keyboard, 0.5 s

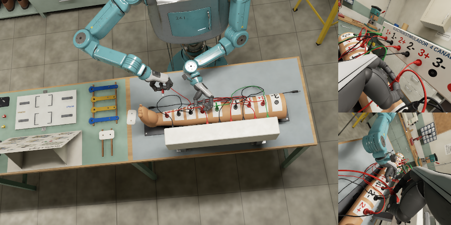R -229 1533 611, 2 92 -39, 100 0 7, 1, tips 17 35 107, 18 57 108, 7 44 65. L -56 1654 545, -25 36 -90, -96 2 28, 1, tips 18 -35 106, 19 -57 108, 7 -45 65. Base. Camera 1808, -12 94 31, 99 13 0

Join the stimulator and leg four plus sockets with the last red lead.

R> x1 L> a1 f8 x1 thumb 0 -1 -1 index -1 1 -2
